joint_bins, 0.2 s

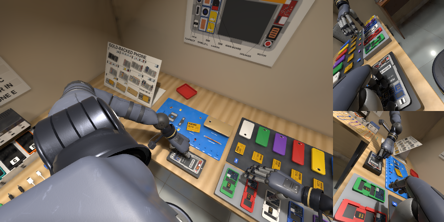R joints 26 25 -35 85 84 -76 -73, 460 -65 89, -4 26 -97, -13 96 26, 96, tips 15 -12 123, 21 106 124, 4 106 125, -13 107 122, -28 104 102. L joints 2 66 -46 111 77 -31 -48, 326 245 20, 2 -1 -100, -37 93 -2, 17, tips 17 -24 106, 17 -69 107, 7 -43 68, -10 -41 60, -21 -40 54. Torso joints 814. Base. Head 51 51. Camera 98 60 716, 39 49 -78, 78 -62 0

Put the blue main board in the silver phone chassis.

128 128 128 128 128 128 128 255 128 128 128 128 128 128 128 128 128 128 128 128 128 128 128 128 131 129 132 127 127 131 48 128 128 128 127 127 128 128 128 130 128 128 128 128 128 129 128 128 128 128 128 128
